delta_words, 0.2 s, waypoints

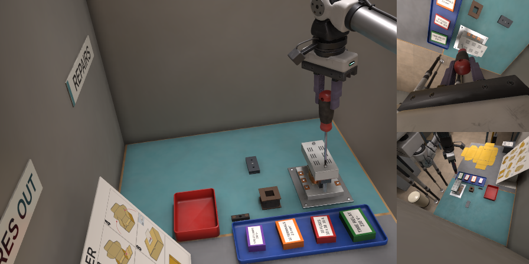R 230 497 865, 0 100 1, -62 -1 78, 31. Base. Camera 785, -7 53 84, 99 13 0

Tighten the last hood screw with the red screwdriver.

R up 1 near 1 ccw 31 close 9 B500500500
